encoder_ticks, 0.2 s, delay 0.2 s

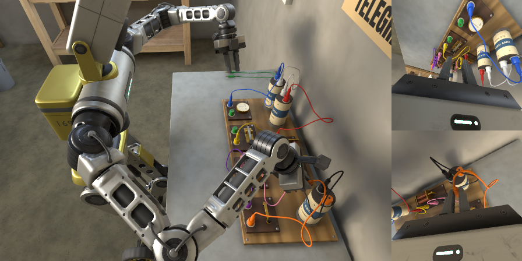R joints 67 47 -53 98 -130 83 -125, 590 -257 244, 62 -1 -79, -19 -97 -14, 11. L joints 78 66 -65 101 105 -80 144, 464 251 255, 17 -47 -87, 94 34 0, 24. Torso joints 411. Base. Camera 291 -582 845, 1 66 -75, 100 -4 -2
2806,2579,1445,3166,571,2989,620,11,2936,2801,1306,3201,3246,1138,3688,24,411,0,0,2048

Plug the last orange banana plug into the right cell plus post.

2787,2587,1415,3096,445,2759,482,0,2935,2801,1306,3201,3246,1138,3687,24,411,0,0,2048
